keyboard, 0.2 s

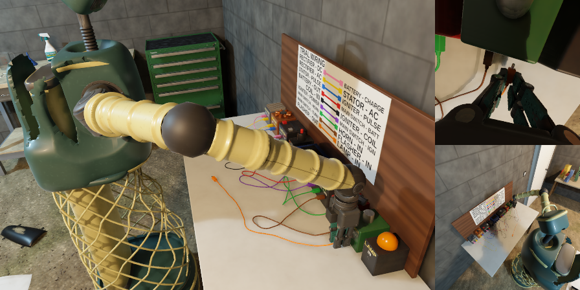R 311 792 706, 0 100 0, 17 0 -99, 13. Base. Camera 850, -4 51 86, 100 9 0

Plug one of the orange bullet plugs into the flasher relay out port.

> d1 x13
